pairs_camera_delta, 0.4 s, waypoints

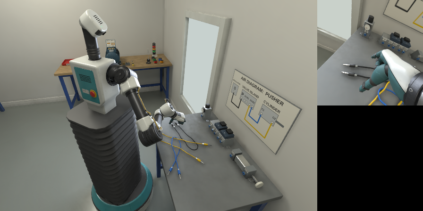R 146 126 1269, -5 63 77, 98 -11 16, 72, tips 15 -12 123, 15 106 124, 6 44 75, -10 40 66, -22 39 60. Base. Camera 892, -1 -83 -55

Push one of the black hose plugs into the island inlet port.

position x=-7 y=+8 z=+2 rotation rx=+2.9 ry=+2.7 rz=+10.7 grip=-1 thumb thumb_x=+0 thumb_y=+0 thumb_z=+0 index index_x=+0 index_y=+0 index_z=+0 middle middle_x=+0 middle_y=-1 middle_z=+1 ring ring_x=+0 ring_y=+0 ring_z=+0 little little_x=+0 little_y=+0 little_z=+0 | base forward=+0 left=+0 turn_left=+0.0
